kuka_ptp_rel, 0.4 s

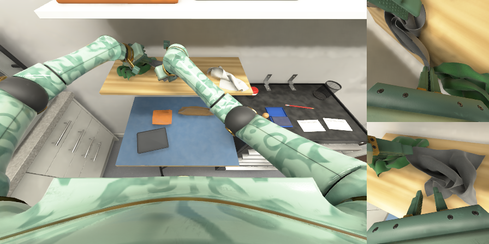R joints 54 -9 -45 66 42 -83 41, 601 91 1188, 58 32 -75, 50 -87 2, 28. L joints 74 34 -77 65 95 -42 -134, 687 178 1216, 63 -46 -62, 6 83 -55, 2. Torso joints 559. Base. Head 0 58. Camera 86 0 1582, 53 0 -85, 0 -100 0

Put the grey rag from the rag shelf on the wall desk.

R: PTP_REL {A1 0.66, A2 -0.68, A3 -0.40, A4 -3.28, A5 -0.78, A6 2.99, A7 -1.41}
L: PTP_REL {A1 0.02, A2 0.04, A3 -0.03, A4 0.12, A5 -0.09, A6 0.01, A7 0.13}
L: GRIP(0.0)
